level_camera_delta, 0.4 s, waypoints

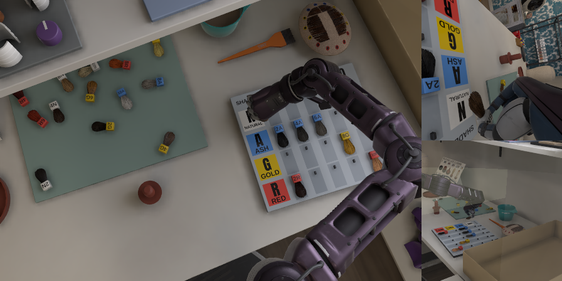R 104 1056 337, -34 87 35, -71 0 -70, 7, tips 13 25 104, 13 53 105, 5 37 53, -8 35 48, -18 34 43. Base. Camera 1130, 0 97 23, 100 0 0

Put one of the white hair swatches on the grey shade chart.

R605504532499541500493t501512496i502489497m500500500r500500501l500500500
